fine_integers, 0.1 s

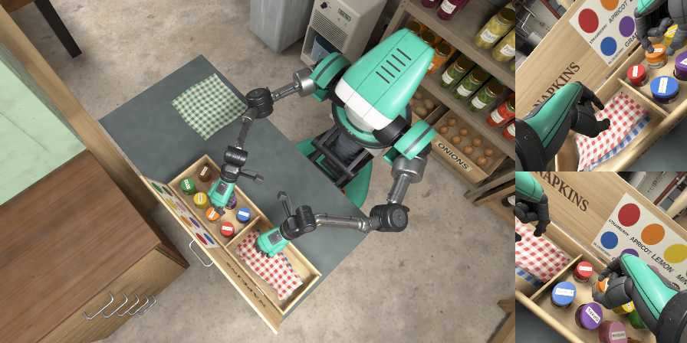R 744 -87 121, 4 16 -99, 98 20 7, 11, tips 15 28 124, 15 65 125, 6 43 74, -10 40 66, -22 39 60. L 732 94 121, 7 -2 -100, -96 25 -7, 10, tips 15 -29 124, 15 -65 126, 7 -43 74, -10 -40 66, -21 -39 59. Base. Camera 919 181 1264, -29 -24 -93, -73 68 5
74376,-8724,12104,-19316,-23824,-2287,1061,1488,2849,12407,1498,6496,12503,640,4323,7373,-952,4020,6569,-2169,3877,5974,73190,9424,12069,-18906,24554,-948,1018,1500,-2883,12412,1497,-6452,12552,652,-4349,7424,-971,-4006,6598,-2144,-3946,5908,0,0,0

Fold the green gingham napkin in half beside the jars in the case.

74370,-8809,12104,-19307,-23815,-2310,1060,1491,2917,12416,1459,6408,12502,632,4332,7393,-953,4032,6566,-2148,3922,5934,73209,9342,12091,-18899,24545,-927,1027,1475,-2774,12477,1474,-6427,12547,637,-4364,7368,-977,-4015,6526,-2121,-3948,5910,-128,-5536,-2
